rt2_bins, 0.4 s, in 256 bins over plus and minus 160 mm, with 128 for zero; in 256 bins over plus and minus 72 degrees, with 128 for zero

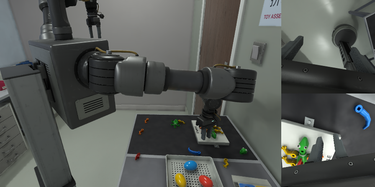R 532 -358 50, 0 0 -100, -95 32 0, 25. L 409 470 531, 0 0 -100, 0 -100 0, 110. Base. Camera -149 -655 590, 60 70 -39, 75 -66 -4

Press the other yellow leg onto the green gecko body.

0 100 49 126 128 128 84 198 128 128 128 128 128 128 0 128 128 128
